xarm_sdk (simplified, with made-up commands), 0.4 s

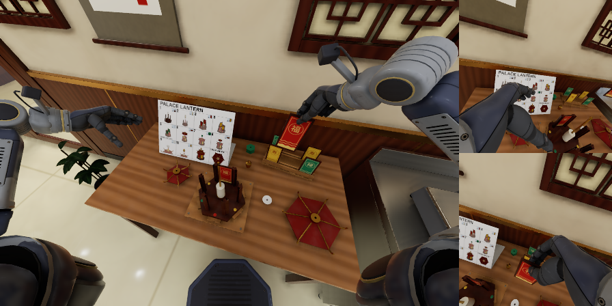R 480 -201 447, 11 37 -92, 94 -34 -2, 1, tips 15 38 124, 23 54 125, 7 54 125, -10 43 56, -22 42 50. L 489 323 389, -11 -78 -62, -99 14 0, 96, tips 15 12 123, 21 -106 124, 4 -106 125, -13 -107 122, -28 -104 102. Base. Camera 110 1 738, 64 0 -77, 1 -100 0
right.set_servo_cartesian([479.5, -200.6, 446.7, -178.8, -22.8, 69.9])
right.set_gripper_position(6)
right.move_thumb(15.5, 38.3, 123.7)
right.move_index(23.2, 54.0, 125.0)
right.move_middle(6.7, 53.9, 124.6)
right.move_ring(-10.1, 43.3, 55.6)
right.move_little(-21.9, 41.9, 50.5)
left.set_servo_cartesian([489.4, 322.8, 389.2, -179.9, -51.9, -98.1])
left.set_gripper_position(850)
left.move_thumb(15.0, 12.0, 123.1)
left.move_index(21.1, -105.7, 124.2)
left.move_middle(4.0, -106.2, 125.3)
left.move_ring(-12.5, -106.9, 121.5)
left.move_little(-28.1, -104.4, 102.2)
base.move(0.0, 0.0, 0.0)

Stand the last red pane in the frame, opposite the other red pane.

right.set_servo_cartesian([423.6, -122.3, 462.7, -178.4, -24.4, 71.4])
right.set_gripper_position(0)
right.move_thumb(16.4, 49.4, 119.4)
right.move_index(22.6, 48.8, 123.2)
right.move_middle(6.1, 48.6, 122.0)
right.move_ring(-10.2, 43.6, 55.4)
right.move_little(-21.5, 41.9, 50.4)
left.set_servo_cartesian([489.4, 322.8, 389.4, -179.7, -51.8, -98.2])
base.move(-0.1, 0.0, 0.0)
